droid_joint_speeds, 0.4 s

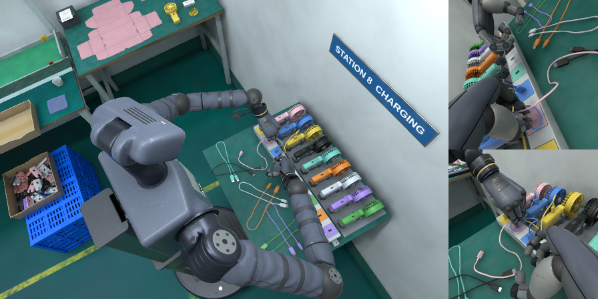R joints 47 41 -85 102 66 -24 47, 419 8 104, -37 60 -71, 89 44 -9, 14, tips 18 27 107, 18 68 108, 7 43 74, -10 40 66, -21 39 60. L joints 35 33 -48 80 80 -67 -74, 511 136 62, 11 -1 -99, 9 100 0, 0, tips 14 -37 124, 16 -54 126, 7 -45 63, -10 -42 56, -22 -42 51. Torso joints 814. Base. Camera 118 -368 1224, 15 44 -88, 82 -55 -14

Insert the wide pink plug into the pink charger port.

[0.24, -0.28, -0.27, -0.25, 0.67, 0.05, -1.06, 0.90, 0.000, 0.003, 0.000, 0.000, -0.004, 0.000, 0.000, 0.000, 0.000, 0.000, 0.000, 0.000, 0.000, 0.000, 0.000, 0.01, 0.03, 0.00, 0.09, -0.01, -0.03, 0.08, 0.91, -0.007, 0.083, 0.031, -0.017, -0.097, 0.035, 0.000, 0.003, 0.015, 0.000, 0.005, 0.021, 0.001, 0.006, 0.021, 0.001, 0.000, 0.000, 0.000]
